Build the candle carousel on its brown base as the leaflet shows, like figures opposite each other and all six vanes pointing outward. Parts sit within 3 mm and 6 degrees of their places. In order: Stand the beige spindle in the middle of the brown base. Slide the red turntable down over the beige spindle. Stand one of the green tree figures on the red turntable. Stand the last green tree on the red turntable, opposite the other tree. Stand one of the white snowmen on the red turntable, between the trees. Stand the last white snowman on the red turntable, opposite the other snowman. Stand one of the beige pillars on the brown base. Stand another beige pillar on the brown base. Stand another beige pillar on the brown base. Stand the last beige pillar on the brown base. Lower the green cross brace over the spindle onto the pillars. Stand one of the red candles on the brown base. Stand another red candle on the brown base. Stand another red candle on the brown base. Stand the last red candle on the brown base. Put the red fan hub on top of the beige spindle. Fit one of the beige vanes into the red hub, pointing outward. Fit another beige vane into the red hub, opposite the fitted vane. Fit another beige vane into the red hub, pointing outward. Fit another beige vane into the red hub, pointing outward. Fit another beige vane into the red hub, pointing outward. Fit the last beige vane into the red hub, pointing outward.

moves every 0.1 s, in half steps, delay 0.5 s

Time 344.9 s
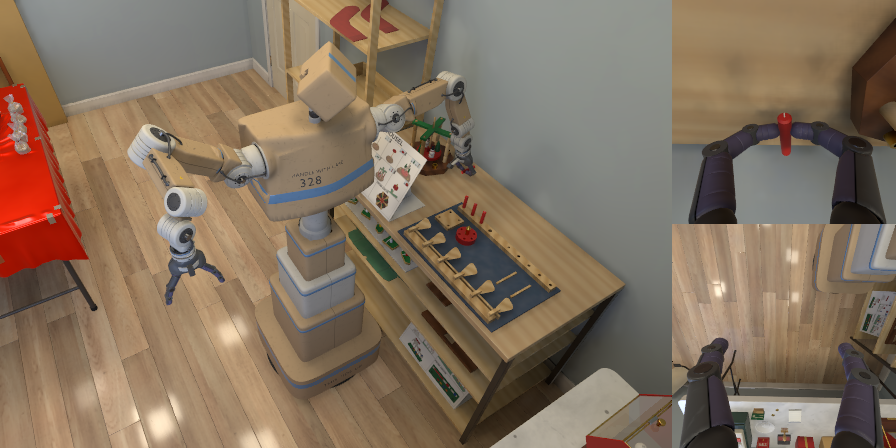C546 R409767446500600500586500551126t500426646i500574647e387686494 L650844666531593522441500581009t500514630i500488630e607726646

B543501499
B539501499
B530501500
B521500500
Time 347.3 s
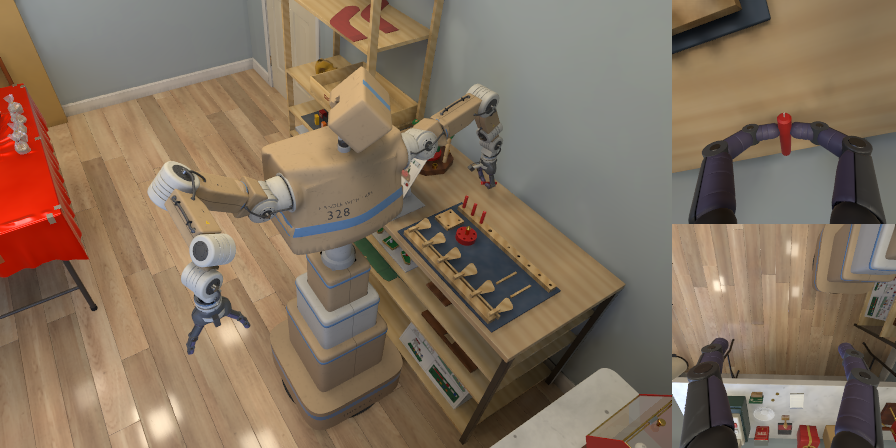C546 R430767411500600500586500550126t500426646i500574647e408686460 L662835639512599504474499597009t500514630i500488630e626720614

L447482545517558540500
L445486545521558537500
L445488543527558535500
L443490544531560533500
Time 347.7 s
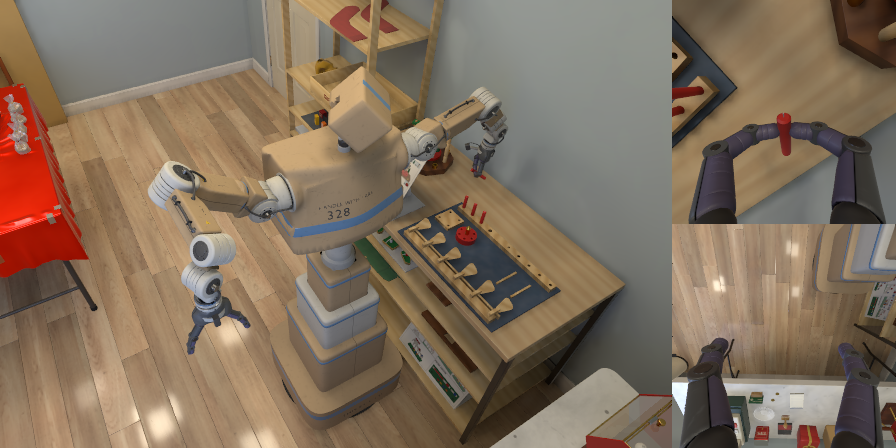C546 R430767411500600500586500550126t500426646i500574647e408686460 L650828649482598504517499599008t500513629i500489630e629723611

L441494546535560531500
L439496546537560527500
L437500546539560523500
L441502544541558519500
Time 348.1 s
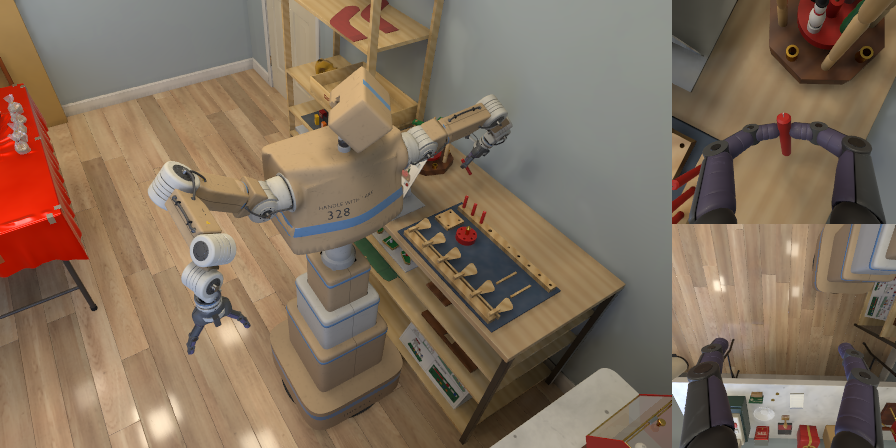C546 R431767411500600500586500550126t500426646i500574647e408686460 L640825659461589525555500584008t500513629i500489630e633726604

L447506537538554513500
L457510531532546507500
L473510521522532503500
L484506510512520502500
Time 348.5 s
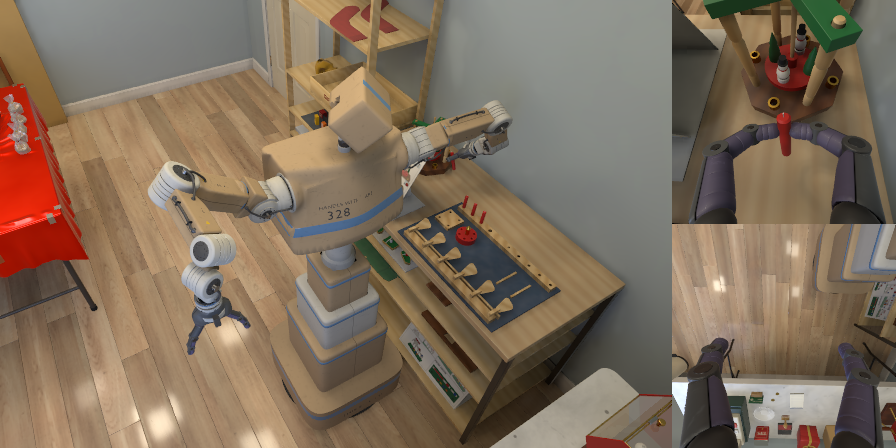C546 R431767411500600500586500550126t500426646i500574647e408686460 L628824669461570560584500554008t500513629i500489630e636728599

L492502504506512500500t500494497i500511494
L494502502t500497499i500507496
L496500502502502498500i500506497
Lt500497499
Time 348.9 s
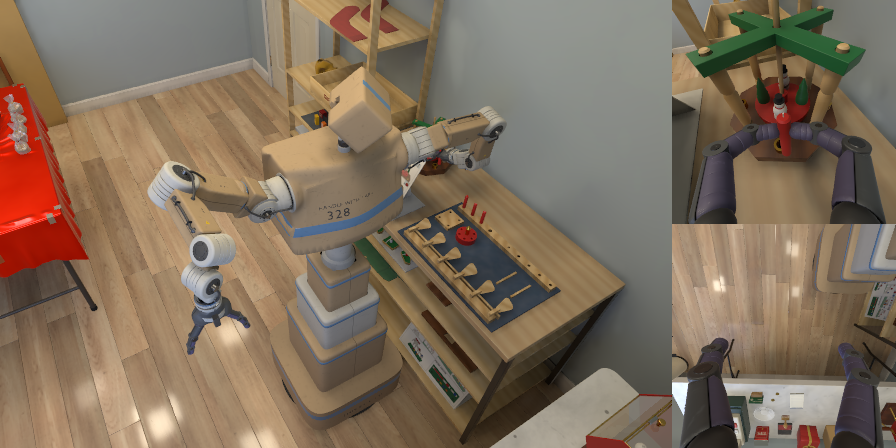C546 R430767411500600500586500550126t500426646i500574647e408686460 L618824678482549585598500521008t500513629i500489630e633738605

hold
hold
hold
hold
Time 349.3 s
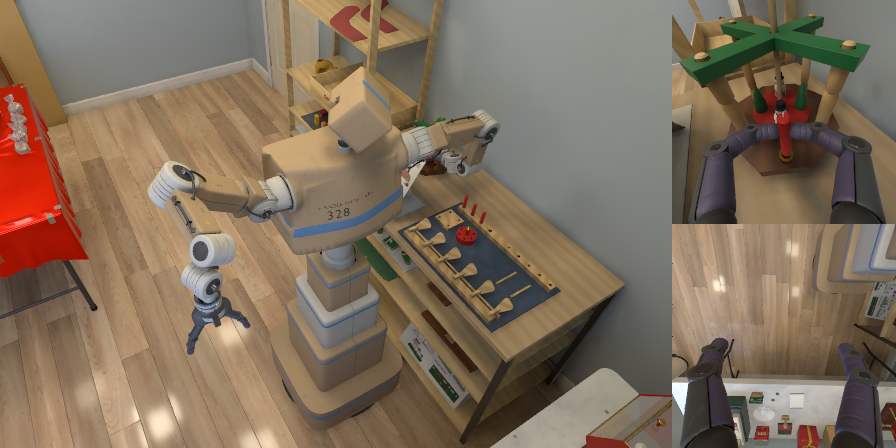C546 R430767411500600500586500550126t500426646i500574647e408686460 L616825679490543590599501511008t500513629i500489630e631742608

hold
L498504500
L498508500
L500506502
L500502502
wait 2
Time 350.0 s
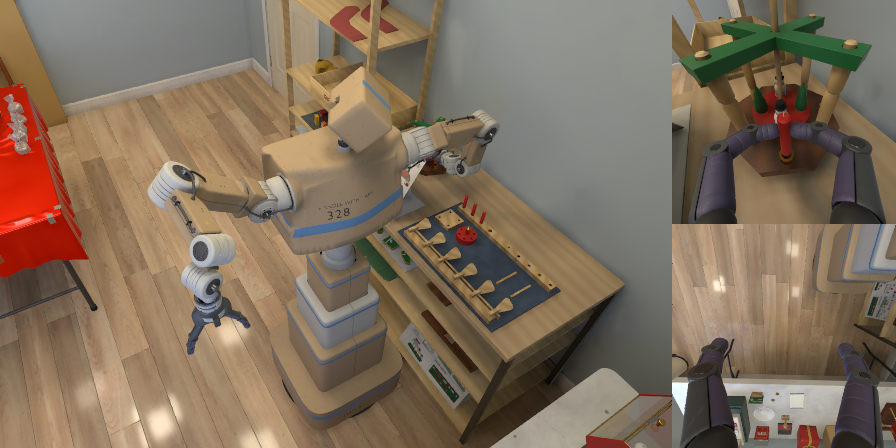C546 R430767411500600500586500550126t500426646i500574647e408686460 L616826679490543590599500511009t500514630i500488631e631743608

hold
hold
hold
hold
